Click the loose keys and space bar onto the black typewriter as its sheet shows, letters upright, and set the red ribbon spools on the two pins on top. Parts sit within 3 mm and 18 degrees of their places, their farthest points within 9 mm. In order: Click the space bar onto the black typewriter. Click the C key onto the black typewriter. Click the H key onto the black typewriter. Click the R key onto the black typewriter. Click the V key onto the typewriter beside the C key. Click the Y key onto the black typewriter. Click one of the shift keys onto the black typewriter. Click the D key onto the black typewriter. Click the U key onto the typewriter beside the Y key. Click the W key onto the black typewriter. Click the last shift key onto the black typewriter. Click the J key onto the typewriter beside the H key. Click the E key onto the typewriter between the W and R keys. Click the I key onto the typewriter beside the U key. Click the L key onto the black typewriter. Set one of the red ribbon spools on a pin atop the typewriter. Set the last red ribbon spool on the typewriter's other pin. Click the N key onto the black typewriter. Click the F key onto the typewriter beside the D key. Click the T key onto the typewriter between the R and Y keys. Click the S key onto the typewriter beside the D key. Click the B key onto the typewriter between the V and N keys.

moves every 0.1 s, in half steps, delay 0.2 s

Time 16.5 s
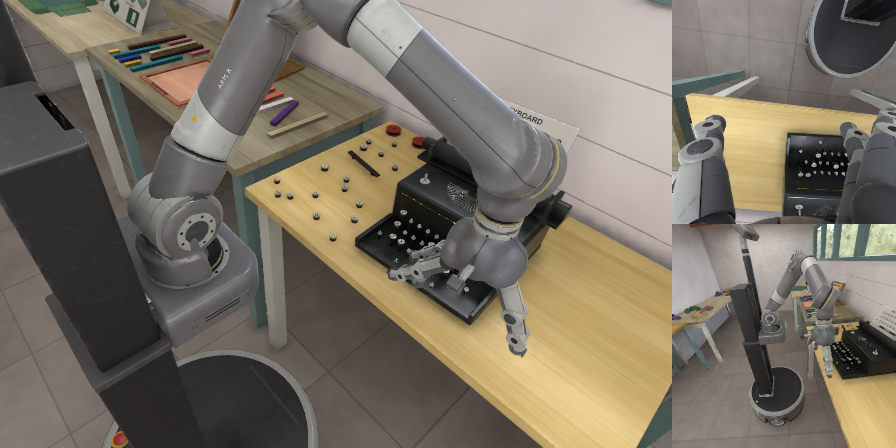C542 R555642365502600500426502567152t500407676i530622660m500590678r470622660e477542423

R468492595502484501500e431484516
R470492596502482501500e437492526
R469492598502480501500e446512557
R468496607500474500500e450536591
R469498618501468498500e444546597
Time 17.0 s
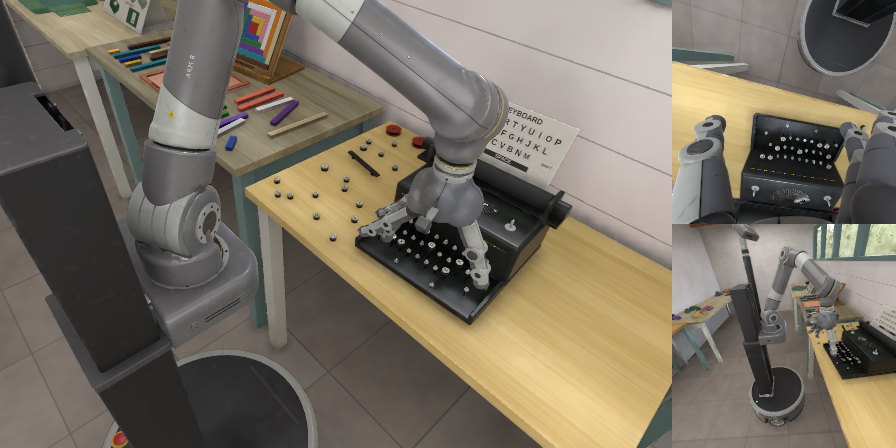C542 R546639391502600501416501555152t500407676i530622660m500590678r470622660e458539432

R470500624501464498500
R471504622501460498500
R474508621501454498500
R476512622502450497500e453496498
R480516622502446497500e463494492
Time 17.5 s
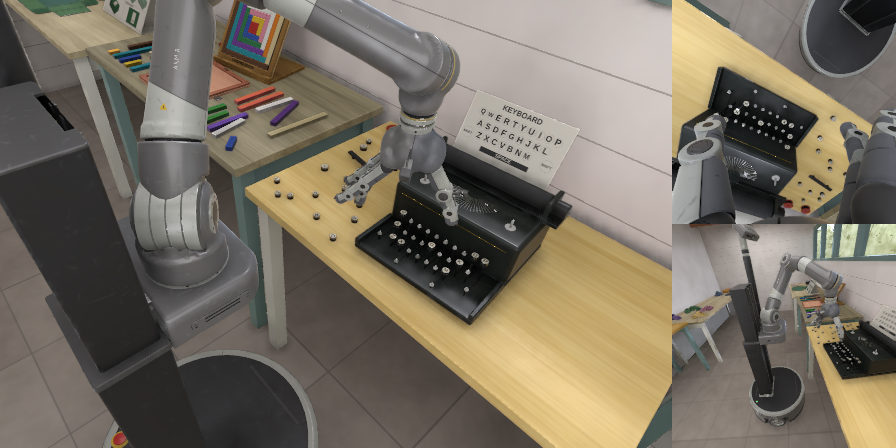C542 R537639424504600501403504524152t500407676i530622660m500590678r470622660e440546447

R482520619500444496500e473498494
R485526618500440496500
R486530617500438496500
R489532611500434493500
R490536610498432492500e510500503
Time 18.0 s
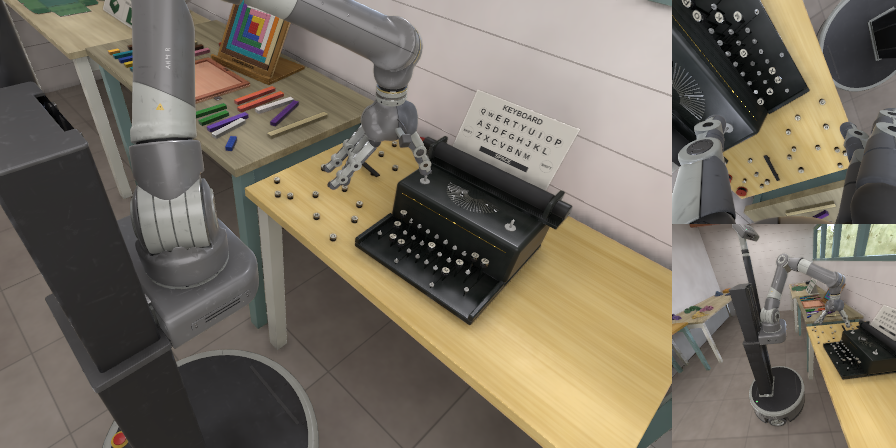C542 R533644455507600503403507476152t500407676i530622660m500590678r470622660e434546447

R493540609498432492500e520502505
R496544606498430492500
R495548604498428492500
R497548602497428489500
R498550600495428488500
